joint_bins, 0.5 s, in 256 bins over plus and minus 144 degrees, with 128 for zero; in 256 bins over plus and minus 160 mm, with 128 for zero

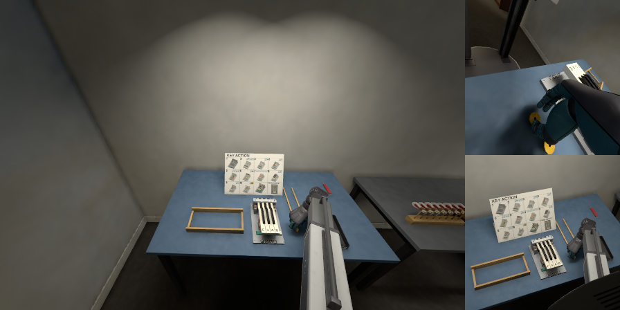R joints 25 79 155 21 -104 -140, 558 -182 40, 3 -7 -100, -44 90 -7, 25, tips 16 29 121, 23 69 123, 7 70 122, -8 31 77, -18 32 69. Torso joints 693. Base. Camera 43 173 872, 83 2 -56, 3 -100 0

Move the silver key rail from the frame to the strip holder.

128 135 116 135 127 143 82 127 124 129 129 130 128 128 129 128 128 128 129 127 128 129 128 128 128 128
